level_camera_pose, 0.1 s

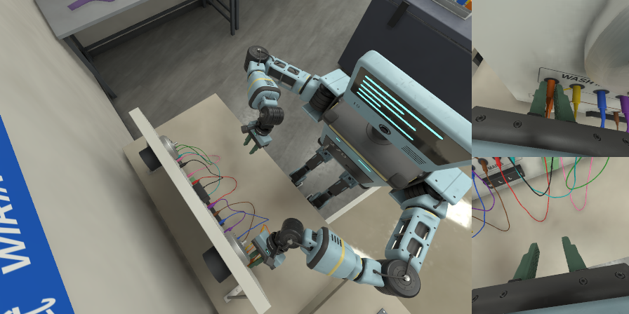R 52 880 400, -36 91 -22, -52 0 86, 40. L 45 857 -61, -60 67 -44, -60 0 80, 14. Base. Camera 1133, -1 93 37, 100 1 0
R513720350464591478448500586040 L511714235440567456440500580014 B500500500

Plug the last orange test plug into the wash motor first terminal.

R513720350464591478448500586050 L511714235440567456440500580030
